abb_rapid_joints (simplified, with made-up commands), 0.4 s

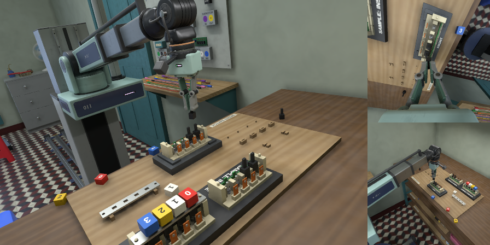R joints -5 100 106 106 0 -100 76, 710 55 148, 0 0 -100, -95 -32 0, 5. Torso joints 569. Base. Camera 1196 -319 352, -76 53 -38, 62 77 -15
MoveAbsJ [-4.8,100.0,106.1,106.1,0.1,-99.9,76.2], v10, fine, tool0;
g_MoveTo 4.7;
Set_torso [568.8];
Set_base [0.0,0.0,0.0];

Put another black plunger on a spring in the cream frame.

MoveAbsJ [-0.3,97.3,106.8,106.8,-0.2,-97.5,90.1], v150, fine, tool0;
g_MoveTo 0.0;
Set_base [-0.1,0.0,0.0];
